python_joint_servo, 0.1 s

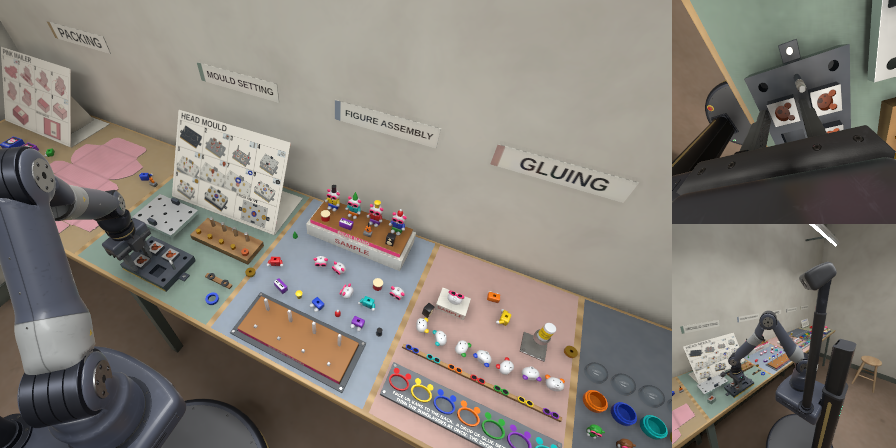R joints -39 44 92 -1 44 -49, 406 275 841, 0 -1 -100, 100 -3 0, 44. Torso joints 491. Base. Camera 48 -525 1736, 61 29 -74, 43 -90 0
arm.servo_j([-0.674, 0.768, 1.609, -0.012, 0.772, -0.854])
arm.gripper.move(0.044)
torso.move(0.491)
base.move(0.000, 0.000, 0.000)

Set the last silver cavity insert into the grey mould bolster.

arm.servo_j([-0.682, 0.724, 1.585, -0.011, 0.833, -0.769])
